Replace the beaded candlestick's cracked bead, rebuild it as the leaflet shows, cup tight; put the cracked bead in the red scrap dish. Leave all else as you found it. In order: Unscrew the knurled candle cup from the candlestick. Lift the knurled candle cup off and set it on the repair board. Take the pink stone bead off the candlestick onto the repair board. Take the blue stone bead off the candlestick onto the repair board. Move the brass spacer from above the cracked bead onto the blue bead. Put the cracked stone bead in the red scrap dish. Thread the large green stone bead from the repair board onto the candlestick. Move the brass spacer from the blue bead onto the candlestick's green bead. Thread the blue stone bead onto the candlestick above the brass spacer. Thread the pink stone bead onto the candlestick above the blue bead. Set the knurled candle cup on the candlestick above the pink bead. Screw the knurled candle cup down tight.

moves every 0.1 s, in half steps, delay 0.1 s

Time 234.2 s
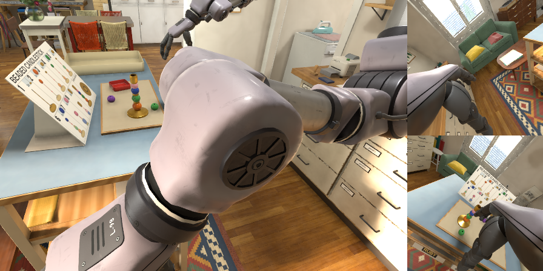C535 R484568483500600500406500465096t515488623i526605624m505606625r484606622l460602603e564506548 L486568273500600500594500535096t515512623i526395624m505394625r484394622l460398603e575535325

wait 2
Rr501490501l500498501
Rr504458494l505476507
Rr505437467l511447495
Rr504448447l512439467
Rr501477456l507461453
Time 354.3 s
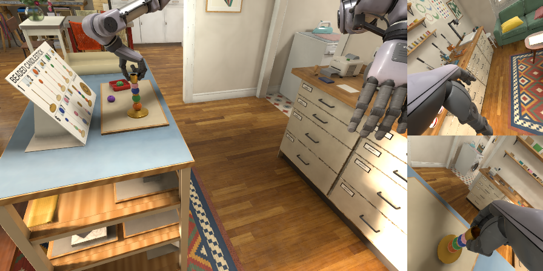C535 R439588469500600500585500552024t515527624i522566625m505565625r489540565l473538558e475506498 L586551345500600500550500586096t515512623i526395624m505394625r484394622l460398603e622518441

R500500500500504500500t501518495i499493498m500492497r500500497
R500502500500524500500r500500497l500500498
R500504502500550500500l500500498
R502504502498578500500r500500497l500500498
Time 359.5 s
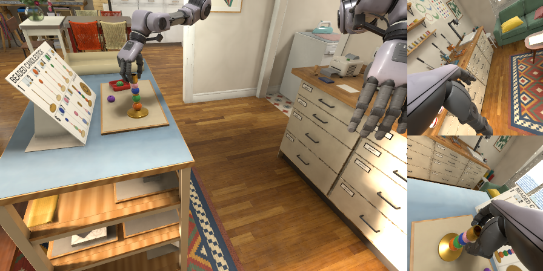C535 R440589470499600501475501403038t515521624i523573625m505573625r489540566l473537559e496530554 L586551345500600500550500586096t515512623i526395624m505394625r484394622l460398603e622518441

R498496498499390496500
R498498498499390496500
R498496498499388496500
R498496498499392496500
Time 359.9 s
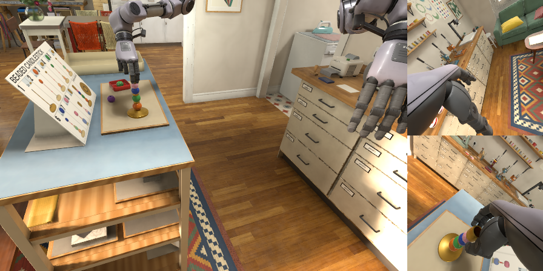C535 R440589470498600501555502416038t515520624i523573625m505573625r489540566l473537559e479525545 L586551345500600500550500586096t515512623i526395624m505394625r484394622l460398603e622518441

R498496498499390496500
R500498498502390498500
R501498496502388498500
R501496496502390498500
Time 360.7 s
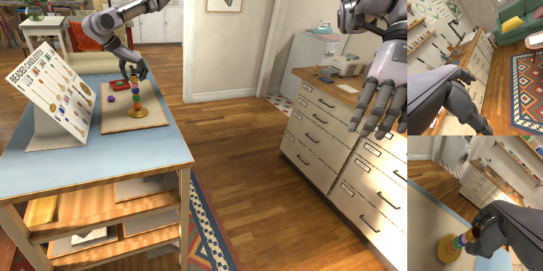C535 R439589469500600499588500548038t515521624i523573625m505573625r489540566l473537559e474506499 L586551345500600500550500586096t515512623i526395624m505394625r484394622l460398603e622518441

hold
R500498502502498502500
hold
hold
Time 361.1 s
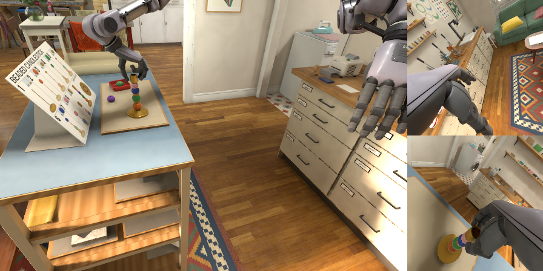C535 R440589469500600500585500553038t515521624i523573625m505573625r489540566l473537559e475506499 L586551345500600500550500586096t515512623i526395624m505394625r484394622l460398603e622518441

Rt500502500i500499500m500498500
Rt500505500i500496500m500495500
Ri499492500
Rt500504500i500496500m500495500
Rt500501500i500496500m500495500
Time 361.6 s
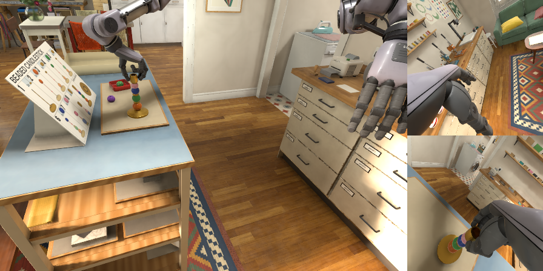C535 R440589469500600500585500553029t515524624i522568625m505569625r489540566l473537559e475506498 L586551345500600500550500586096t515512623i526395624m505394625r484394622l460398603e622518441

Rt500502500i500501500m500499500
Rt500507499i500498500m500498499r500501499l500500499
Rt501514497i500495499m500496498r500500497l500500497
R500500500500504500500t501517495i499493498m500494497
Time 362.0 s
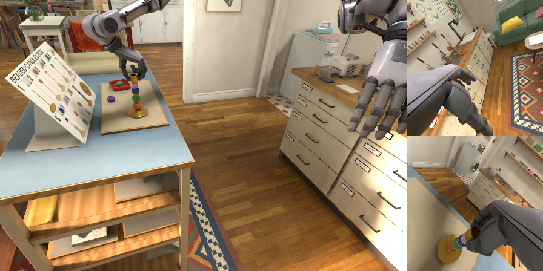C535 R439589469500600500585500553025t515526624i522566625m505566625r489540564l473537558e475506498 L586551345500600500550500586096t515512623i526395624m505394625r484394622l460398603e622518441

R500502500500526500500r500500497
R500504500500550500500t501517495i499491498m500492498r500500497l500500498
R500504502498578500500l500500498
R502504502498600500500m500492498r500500497l500500498
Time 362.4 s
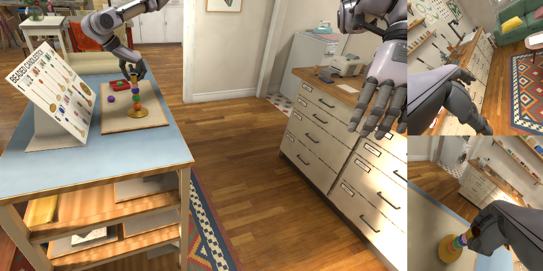C535 R439589469499600501598501519022t514528624i522566625m505565625r489540561l473538555e473511507 L586551345500600500550500586096t515512623i526395624m505394625r484394622l460398603e622517441

R502504502498608500500l500501498
R500504500498608498500t503516496r500501497l500501498
R500504502498610498500
R500504502498610500500
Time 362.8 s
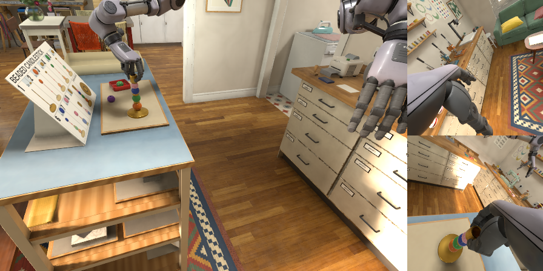C535 R439589469500600501581501442022t515528624i522565625m505565625r488541557l473538553e474521533 L586551345500600500550500586096t515512623i526395624m505394625r484394622l460398603e622517441

R502504502498612500500r500501499l500501498
R500504502498610500500
R500504502498608502500
R502504502498610502500r500501499l500501499
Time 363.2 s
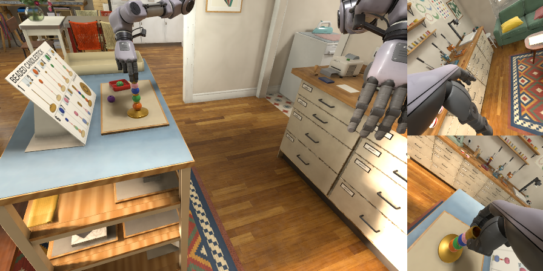C535 R439589469501600501522501402022t515528624i522565625m505565625r488542557l472539551e482526550 L586551345500600500550500586096t515512623i526395624m505394625r484394622l460398603e622517441

R502504502498612502500
R502504502500612502500
R502504502500610502500
R502504502503610504500
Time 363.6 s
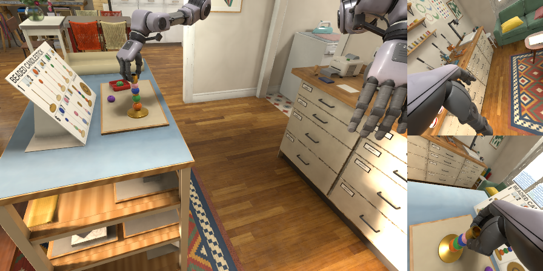C535 R439589469502600499434501425022t515528624i522565625m505565625r488543556l472540550e506532550 L586551345500600500550500586096t515512623i526395624m505394625r484394622l460398603e622518441

R502504502503610504500
R502506502502610502500
R502504500502612502500
R502504500504610501500
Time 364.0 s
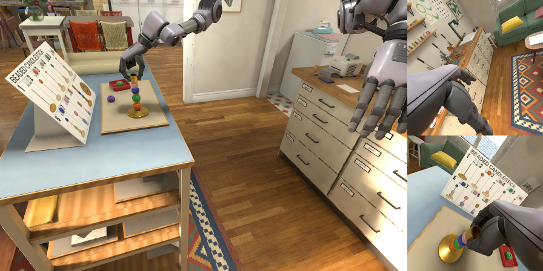C535 R439589469501600499400501498022t515528624i522565625m505565625r488543556l472540550e514532535 L586551345500600500550500586096t515512623i526395624m505394625r484394622l460398603e622518441

R502504500504612501500
R502504502502612500500
R502504502502610500500
R502504500504612499500
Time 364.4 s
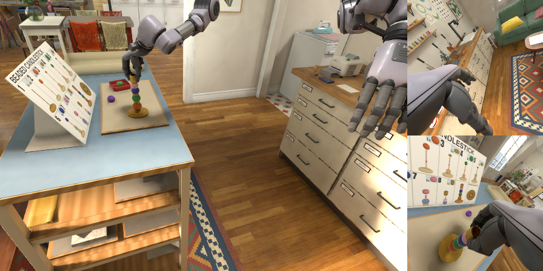C535 R439589469500600498425501566022t515528624i522565625m505564625r488543556l472540550e510529520 L586551345500600500550500586096t515512623i526395624m505394625r484394622l460398603e622518441

R502504500502608498500
R502504502502606498500t504516495
R502504502502588498500
R502502502502564498500
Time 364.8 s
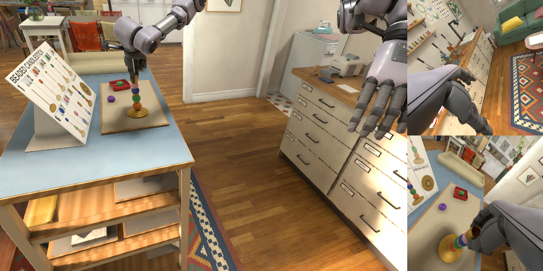C535 R439589469499600500501500600022t515528624i522565625m505565625r488543556l472540550e492516500 L586551345500600500550500586096t515512623i526395624m505394625r484394622l460398603e622518441

R502502502502536498500
hold
hold
R502502500t501512497i499493498m500495498
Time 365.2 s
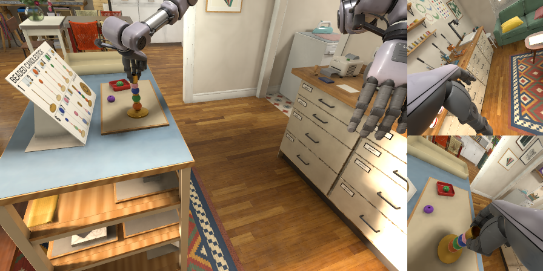C535 R439589469500600500517500599022t516528624i522565625m505564625r488543556l472540550e488513498 L586551345500600500550500586096t515512623i526395624m505394625r484394622l460398603e622518441

R502500500500496500500t500504499i500498499m500498499
R502500500500474500500t500499500i500501500m500501500
R502500500500450498500
R502500500500422498500i500501500m500501500
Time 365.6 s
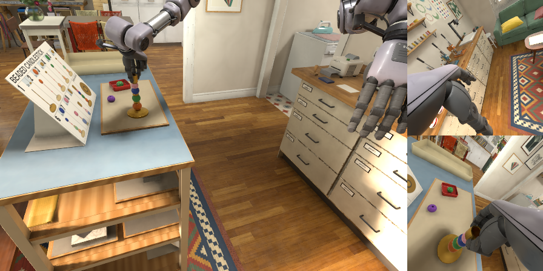C535 R440589469500600500504500600025t516526624i522567625m505565625r488543556l472540550e490514499 L586551345500600500550500586096t515512623i526395624m505394625r484394622l460398603e622518441

R500500500498398500500t499500500m500501500
R502502500498390502500t500497500i500502500m500503500
R500502500500392502500t500494500i501506500m500507500r500499503l500499503
R500500500500388502500t499495500i501506500m500506500r500498506l500499504
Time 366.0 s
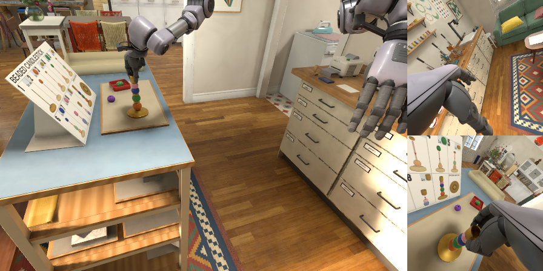C535 R440589469501600500436501576029t516524624i522569625m505568625r488543556l472540550e503525511 L586551345500600500550500586096t515512623i526395624m505394625r484394622l460398603e622518441

R500500502498388502500t499498500r500498508l500499505
R502500502498390502500i500501500l500499505
R500500502498390500500i500499500r500500504l500499504
R498500500498392500500r500500502l500499504
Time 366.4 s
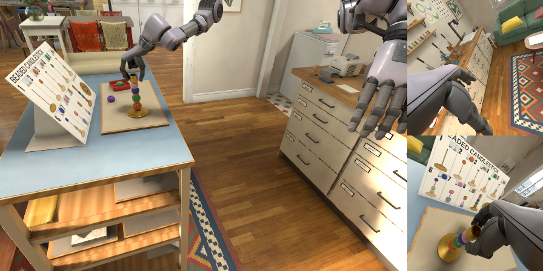C535 R440589469501600501400501493037t515521624i523574625m505573625r489540564l473538557e515532535 L586551345500600500550500586096t515512623i526395624m505394625r484394622l460398603e622517441

R498498500498390500500r500500502
R498498500498388500500
R498498500498388500500
R498498500498390498500
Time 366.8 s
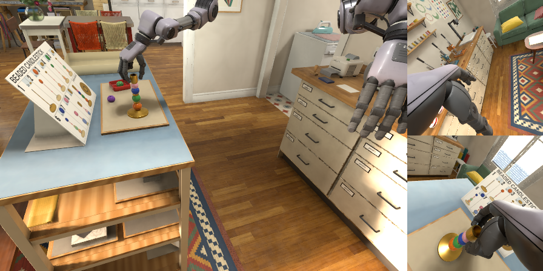C535 R440589470499600502438501422037t515521624i523573625m505573625r489540566l473538560e506532550 L586551345500600500550500586096t515512623i526395624m505394625r484394622l460398603e622517441

R498498498498390498500
R498498498498392498500
R500498498497388496500
R498496498499388496500
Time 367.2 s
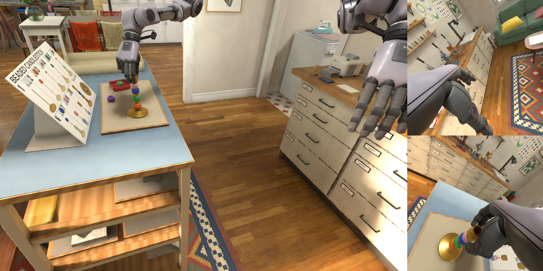C535 R440590470499600501515501401037t515521624i523573625m505573625r489540566l473538560e487528553 L586551345500600500550500586096t515512623i526395624m505394625r484394622l460398603e622518441

R496496499499388496500
R498496498499392496500
R500498498499390496500
R499498496502388498500
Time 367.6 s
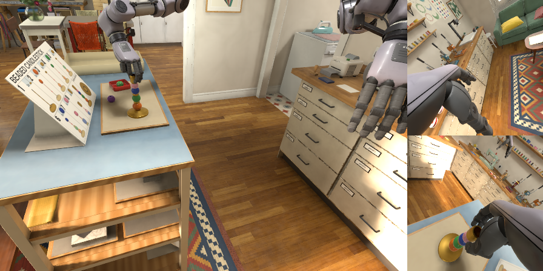C535 R439590470499600500584501445037t515521624i523573625m505573625r489540566l473538560e474521533 L586551345500600500550500586096t515512623i526395624m505394625r484394622l460398603e622518441

R500496498502390498500
R502496498502390498500
R502496498504392499500
R502496498504410499500
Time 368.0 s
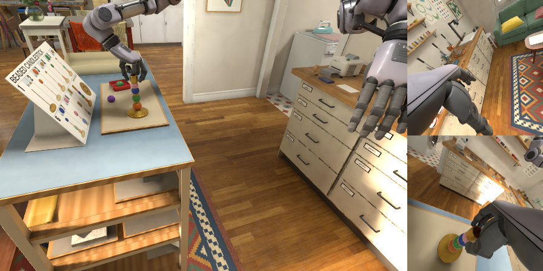C535 R439590470500600499597500524037t515521624i523573625m505573625r489540566l473538560e473510506 L586551345500600500550500586096t515512623i526395624m505394625r484394622l460398603e622518441

R502496498502434500500
R500498500502464502500
R502498500
hold
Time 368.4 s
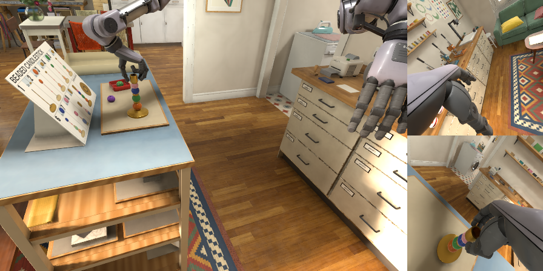C535 R440589469500600500585500553037t515521624i523573625m505573625r489540566l473538560e475506499 L586551345500600500550500586096t515512623i526395624m505394625r484394622l460398603e622518441

hold
Rt500501500i500498500m500499500
Rt500505500i499495500m500495500
Rt500508500i499492500m500492500
Rt500510500i500495500m500490500
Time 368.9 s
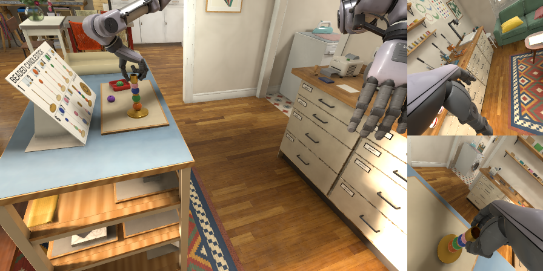C535 R440589469500600500585500553031t515524624i523570625m505570625r489540566l473538560e475507499 L586551345500600500550500586096t515512623i526395624m505394625r484394622l460398603e622518441

Rt500499500i499495500m500495500
Rt500501500i500499500m500501500
Rt501512497i499493498m500496498r500500499l500500499
Rt502526492i499489496m500491496r500500497l500500497
R500500500500504500500t504533488i499485495m500486494
